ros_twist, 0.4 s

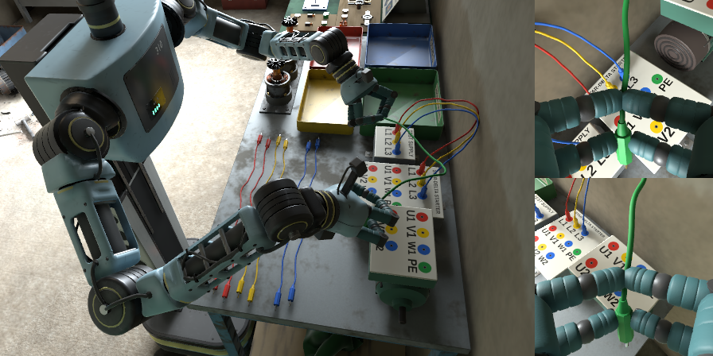R 589 -207 319, 63 52 -58, 69 -71 11, 0, tips 19 -5 109, 19 7 109, -19 12 108, -19 -11 108. L 598 113 238, 64 -44 -63, -70 -67 -25, 0, tips 19 5 109, 19 -7 109, -19 -11 108, -19 11 107. Base. Camera 539 -645 894, -20 63 -75, 97 20 -9

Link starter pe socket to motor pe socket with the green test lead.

right_twist: {linear: {x: 0.099, y: -0.009, z: 0.021}, angular: {x: 0.36, y: -0.40, z: -0.46}}
right_gripper: {position: 0.000}
right_thumb: {thumb_x: 0.000, thumb_y: 0.000, thumb_z: 0.000}
right_index: {index_x: 0.000, index_y: 0.000, index_z: 0.000}
right_middle: {middle_x: 0.000, middle_y: 0.000, middle_z: 0.000}
right_ring: {ring_x: 0.000, ring_y: 0.000, ring_z: 0.000}
left_twist: {linear: {x: 0.075, y: -0.090, z: -0.036}, angular: {x: -0.41, y: -0.37, z: 0.20}}
left_gripper: {position: 0.000}
left_thumb: {thumb_x: 0.000, thumb_y: 0.000, thumb_z: 0.000}
left_index: {index_x: 0.000, index_y: 0.000, index_z: 0.000}
left_middle: {middle_x: 0.000, middle_y: 0.000, middle_z: 0.000}
left_ring: {ring_x: 0.000, ring_y: 0.000, ring_z: 0.000}
cmd_vel: {linear: {x: 0.000, y: 0.000}, angular: {z: 0.000}}
